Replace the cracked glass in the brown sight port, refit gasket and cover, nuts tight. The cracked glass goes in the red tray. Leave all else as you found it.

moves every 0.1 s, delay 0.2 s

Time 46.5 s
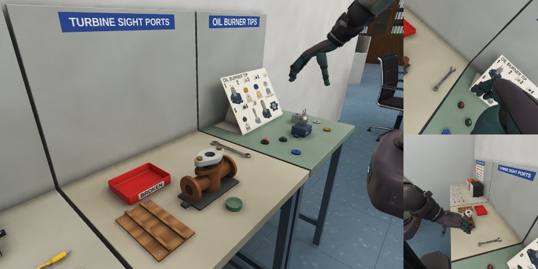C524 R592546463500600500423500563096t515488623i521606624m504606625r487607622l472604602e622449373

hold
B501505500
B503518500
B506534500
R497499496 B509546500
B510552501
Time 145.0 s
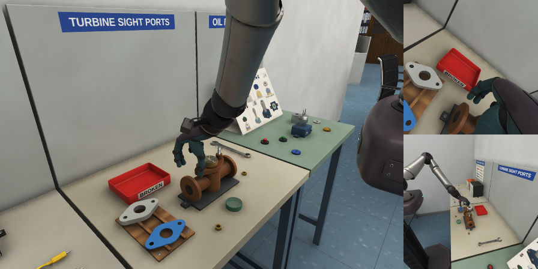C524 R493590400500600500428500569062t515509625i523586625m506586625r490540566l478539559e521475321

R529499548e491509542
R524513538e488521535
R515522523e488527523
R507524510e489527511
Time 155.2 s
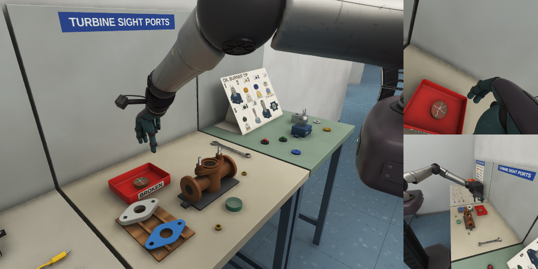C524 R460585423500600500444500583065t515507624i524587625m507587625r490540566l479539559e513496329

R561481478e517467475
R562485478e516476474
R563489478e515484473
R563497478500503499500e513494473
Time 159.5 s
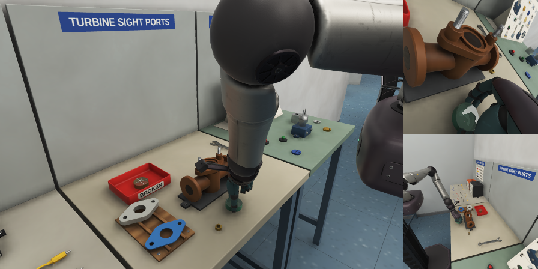C524 R523622400500600500511500599043t515517624i524574626m507575626r490540560l479540554e516504316

R499452503500492500500
R496444506500487500500r499501499l500501499
R495441509500482500500e515469483
R491442514500477500500e513482481
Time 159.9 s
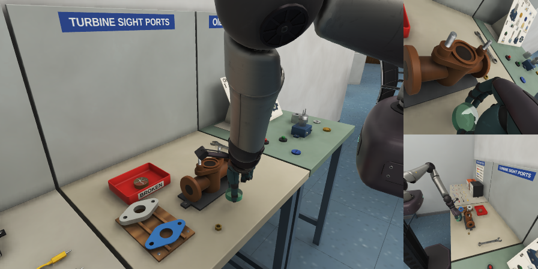C524 R523609401500600500505500600043t515516624i524574626m507575626r490541557l479541552e519490314

R486446519500472500500r500501499e508497484
R480454527500466500500e498513497
R473465535500461501500e486527515
R470481540500459501500e478537534
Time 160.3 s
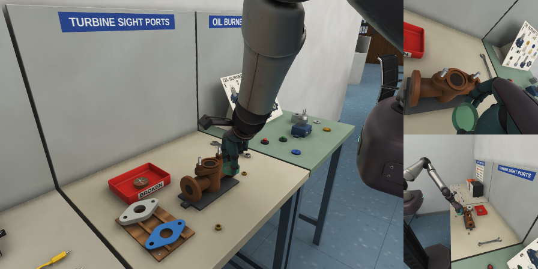C524 R520591405500600500481500598043t515516624i524574626m507575626r490542557l478542551e522485309

R470499540500461501500e476540546
R477516532500470500500e481538543
R488526519e489534531
R496528506500494501500e495527514
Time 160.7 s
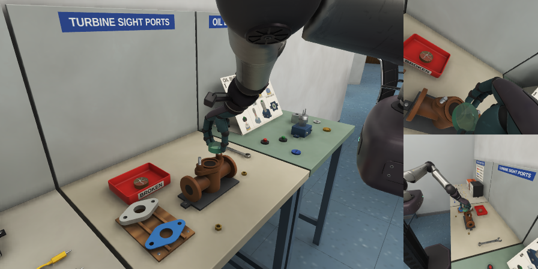C524 R509583417501600500438500579043t515516624i524574626m507575626r490542556l478542551e516495318

R500525500e498521507
R501519500500500501500e498517503
R502515501e499512503
R502509501
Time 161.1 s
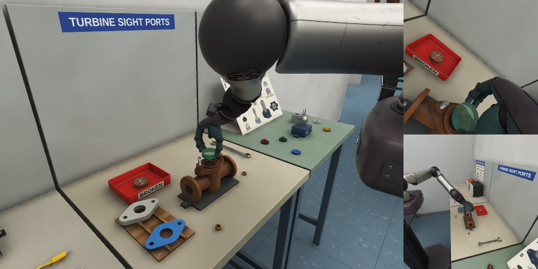C524 R506592421500600500427500569043t515516624i524574626m507575626r490542556l478542551e513505326

hold
hold
hold
R501500500
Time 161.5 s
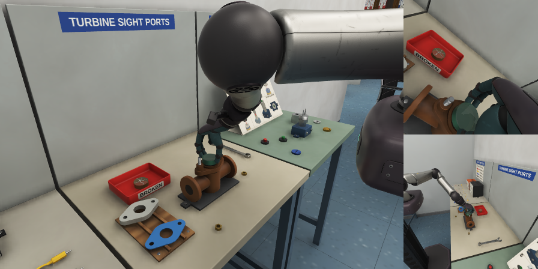C524 R506596422500600500427500569043t515516624i524574626m507575626r490542556l478542551e513509327

R501501500
R501502500
R501502500
R501503500
R501503500t500510499i500495499m500495498
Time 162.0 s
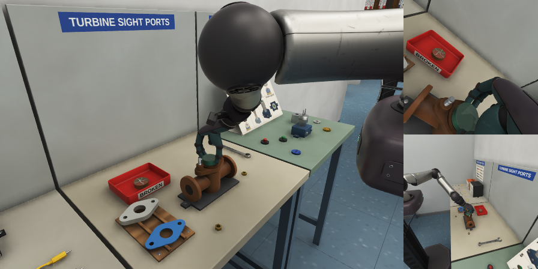C524 R506597422500600500427500569043t515516624i524574626m507575626r490542556l478542551e513509327

R502503500t500503500i500498500m500498500
R502502500t500499500i500501500m500501500
Rt500497500i500504500m500503500
Rt500496500i500505500m500505500
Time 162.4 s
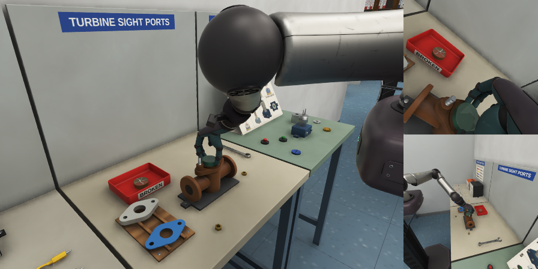C524 R506598422500600500428500569044t515516625i524574626m507575626r490542556l478542551e513510327

R501500501t500484500i500517500m500518500r500500503l501498502
Rt500484500i500518500m500525499r500499504l500499503
Rm500516499r500498507l500498506
Rm500503499
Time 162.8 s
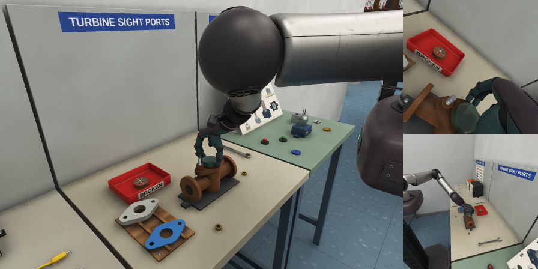C524 R506598421500600500427500569060t515509625i524583626m507583626r490542557l478541552e513510327

Rt500499500r500501503l500500503
R501498500r500500502l501500502
R501496500r500500502
R502491500
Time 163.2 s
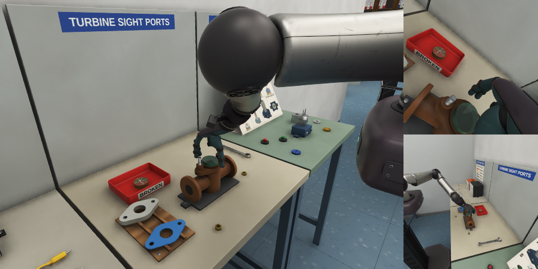C524 R506598422500600500427500569084t515497625i524596626m507597625r490541564l478540558e513510327

R502486500r500499501l500500501
R500479497e502487495
R498472493e504480490
R492469483e507474478
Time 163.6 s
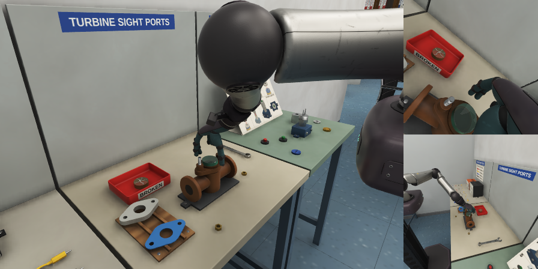C524 R506596422500600500427500569084t515497625i524596626m507597625r490541566l479539559e513508327

R484471470e512470466
R477480458e517473455
R474492451e520480453
R473502448e521486456
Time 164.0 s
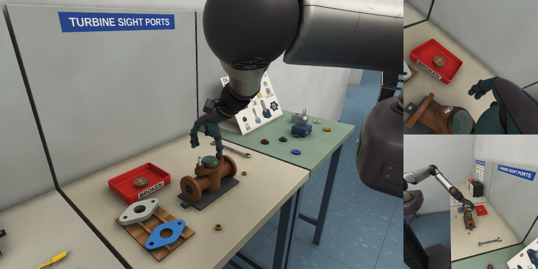C524 R503586417500600500428500569084t515497625i524596626m507597625r490540566l479539560e515499320

R472510449e521491459
R473517450e520497463
R474522452e518501468
R475526453e515505474
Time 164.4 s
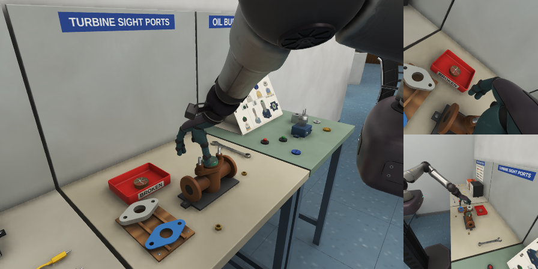C524 R492586397500600500428500569084t515497625i524596626m507597625r490540566l479539560e524494301

R476531455e512509479
R479537460e509518483
R481543464
R486545472
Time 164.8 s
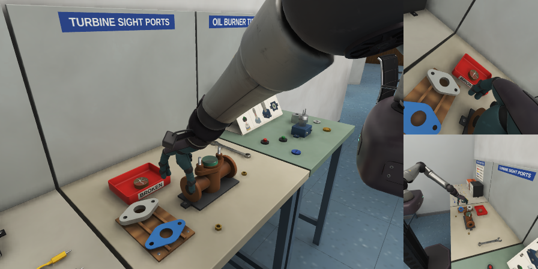C524 R484594382500600500428500569084t515497625i524596626m507597625r490540566l479539560e528495295

R490542480
R495535489e501530495
R498525495
R500516497
